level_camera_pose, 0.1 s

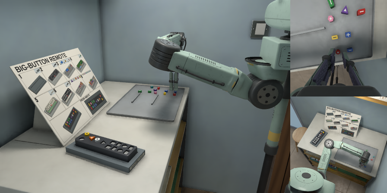R 157 365 1168, 0 100 -1, 44 1 90, 21. Camera 419, 0 34 94, 100 0 0
R539591542500600499544501590021

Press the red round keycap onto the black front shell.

R539592542500600500544500590021
